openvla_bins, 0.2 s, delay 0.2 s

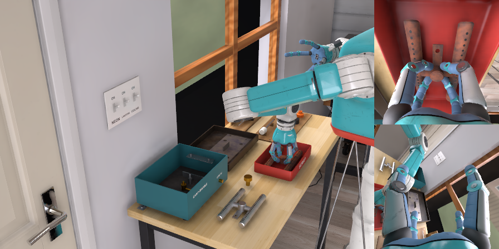R 404 -226 1567, -88 29 -38, -47 -44 76, 126, tips 0 -73 123, 72 0 123, 0 72 123, -72 0 123. L 350 125 1604, 3 91 42, 96 -14 23, 25, tips 0 18 121, 17 0 122, 0 -20 122, -20 0 122. Base. Camera 824, -4 -90 -42

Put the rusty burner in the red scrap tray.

128 128 128 128 128 128 255 128 128 128 128 128 128 128 128 128 128 128 128 128 125 126 128 128 128 70 128 131 129 133 128 128 128 124 129 125 128 128 128 128 128
